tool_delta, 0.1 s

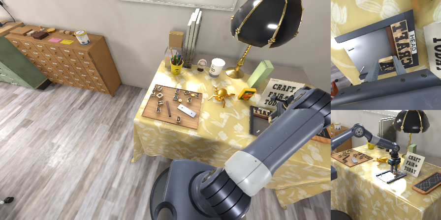R 674 683 394, 0 100 1, 38 0 92, 41. Base. Camera 751, 0 83 56, 100 0 0

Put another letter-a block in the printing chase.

R501499500500500500494 B500500500
